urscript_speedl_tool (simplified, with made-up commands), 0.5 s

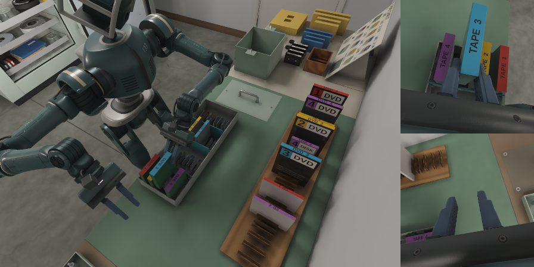R -229 599 218, 58 71 -41, -57 0 -82, 31. L -162 720 442, -38 70 -60, -84 0 54, 21. Base. Camera 892, -6 79 61, 100 7 0

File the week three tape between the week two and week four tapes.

right: speedl(in_tool([0.000, 0.000, 0.000, 0.00, 0.00, 0.00]), a=5)
right: rq_move(183)
left: speedl(in_tool([-0.019, 0.000, 0.020, 0.00, 0.00, 0.00]), a=5)
left: rq_move(254)
set_base([0.000, 0.000, 0.000])
